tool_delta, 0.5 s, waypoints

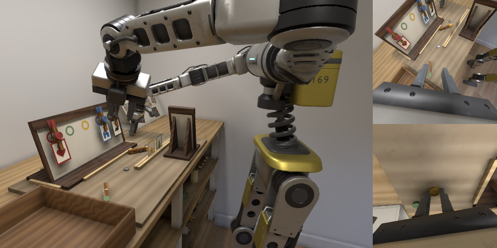R -265 374 1133, -24 97 4, -16 0 -99, 24. L -156 132 553, -22 79 57, 97 23 6, 35. Base. Camera 406, 1 27 96, 100 -2 0

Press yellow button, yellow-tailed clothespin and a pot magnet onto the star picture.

R500502478499503486476 L500500500 B500500500
